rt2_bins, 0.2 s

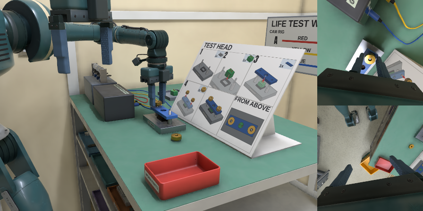R 415 42 1109, 0 0 -100, 0 100 0, 110. L 352 447 921, 0 0 -100, 32 95 0, 35. Base. Camera 776 -362 1178, -44 85 -29, 89 46 -1

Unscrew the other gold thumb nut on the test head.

0 128 128 128 128 128 128 0 128 128 128 128 128 37 173 128 128 128
